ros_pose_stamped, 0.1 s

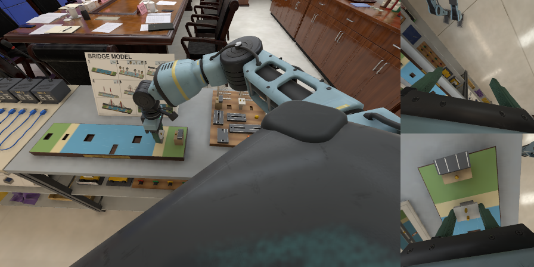R 562 -163 868, 0 1 -100, -76 65 1, 51. L 358 303 1181, 0 0 -100, 0 100 0, 110. Base. Head -38 51. Camera 127 -47 1389, 50 -39 -78, -61 -79 0
right_pose: {position: {x: 0.5618, y: -0.1625, z: 0.8683}, orientation: {x: -0.419, y: 0.908, z: 0.005, w: 0.002}}
right_gripper: {position: 0.0512}
left_pose: {position: {x: 0.3578, y: 0.3034, z: 1.1813}, orientation: {x: -0.001, y: 1.000, z: 0.001, w: 0.000}}
left_gripper: {position: 0.1100}
base: {forward: 0.0000, left: 0.0000, turn_left: 0.000}
head: {pan: -0.661, tilt: 0.891}

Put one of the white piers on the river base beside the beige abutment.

right_pose: {position: {x: 0.5619, y: -0.1624, z: 0.8674}, orientation: {x: -0.419, y: 0.908, z: 0.005, w: 0.002}}
right_gripper: {position: 0.0638}
left_pose: {position: {x: 0.3580, y: 0.3035, z: 1.1813}, orientation: {x: -0.001, y: 1.000, z: 0.001, w: 0.000}}
base: {forward: -0.0002, left: 0.0000, turn_left: 0.000}
